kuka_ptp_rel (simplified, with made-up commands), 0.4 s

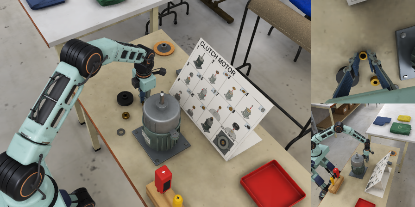R joints -27 57 -3 75 4 49 23, 576 256 22, -1 0 -100, 0 -100 0, 25. Torso joints 307. Base. Camera 141 -516 1130, 33 52 -79, 84 -54 0

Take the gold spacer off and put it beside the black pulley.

PTP_REL {A1 0.05, A2 0.06, A3 0.01, A4 -0.01, A5 0.00, A6 -0.02, A7 -0.04}
GRIP(43.8)
